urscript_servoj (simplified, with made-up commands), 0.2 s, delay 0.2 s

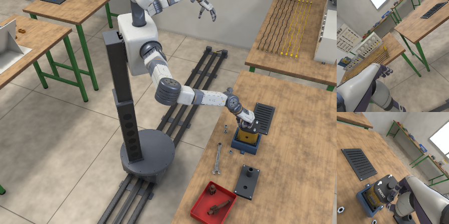R joints 32 106 -56 103 77 -33 34, 431 -597 183, -2 0 -100, 94 -33 -2, 12, tips 15 28 124, 15 67 125, 6 43 73, -10 41 64, -22 39 59. L joints 60 53 -40 65 87 -75 -40, 646 425 217, 0 0 -100, -76 65 0, 96, tips 15 10 123, 21 -103 125, 4 -104 126, -13 -104 122, -29 -103 103. Torso joints 816. Base. Camera -217 -1457 1372, 19 66 -73, 95 -30 -3
right: servoj([0.5665, 1.8484, -0.9707, 1.8026, 1.3523, -0.5822, 0.5931])
right: rq_move(223)
right: set_thumb([0.015, 0.028, 0.124])
right: set_index([0.015, 0.067, 0.125])
right: set_middle([0.006, 0.043, 0.073])
right: set_ring([-0.010, 0.041, 0.064])
right: set_little([-0.022, 0.039, 0.059])
left: servoj([1.0503, 0.9337, -0.7068, 1.1375, 1.5155, -1.3064, -0.7031])
left: rq_move(0)
left: set_thumb([0.015, 0.010, 0.123])
left: set_index([0.021, -0.103, 0.125])
left: set_middle([0.004, -0.104, 0.126])
left: set_ring([-0.013, -0.104, 0.122])
left: set_little([-0.029, -0.103, 0.103])
set_torso([0.816])
set_base([0.000, 0.000, 0.0000])

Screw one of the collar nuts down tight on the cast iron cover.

right: servoj([0.7223, 1.7957, -1.0858, 1.6197, 2.0450, -0.6232, -0.5002])
right: rq_move(225)
right: set_thumb([0.016, 0.028, 0.124])
right: set_index([0.015, 0.066, 0.125])
right: set_middle([0.006, 0.043, 0.074])
right: set_ring([-0.010, 0.041, 0.066])
right: set_little([-0.021, 0.039, 0.059])
left: servoj([1.0508, 0.9329, -0.7072, 1.1367, 1.5150, -1.3067, -0.7033])
left: set_middle([0.004, -0.105, 0.126])
left: set_little([-0.028, -0.103, 0.103])
